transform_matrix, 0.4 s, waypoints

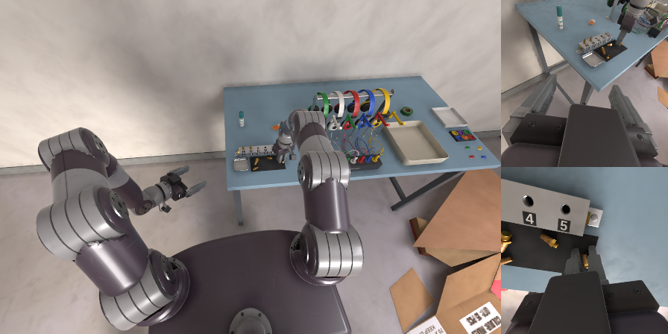R 554 -272 15, 1 0 -100, 30 -95 1, 16. L 444 137 149, 56 -69 -45, -79 -62 -3, 94. Camera 12 -13 848, 53 -10 -84, -18 -98 0
right matrix: 0.953 0.301 0.008 0.554 0.301 -0.954 -0.003 -0.272 0.007 0.006 -1.000 0.015; gripper: 0.016
left matrix: 0.258 -0.785 0.563 0.444 -0.368 -0.618 -0.694 0.137 0.893 -0.028 -0.449 0.149; gripper: 0.094

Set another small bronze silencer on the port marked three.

right matrix: 0.924 0.383 0.006 0.553 0.383 -0.924 -0.003 -0.271 0.005 0.005 -1.000 0.018; gripper: 0.007
left matrix: 0.258 -0.785 0.562 0.444 -0.368 -0.618 -0.694 0.137 0.893 -0.028 -0.449 0.149
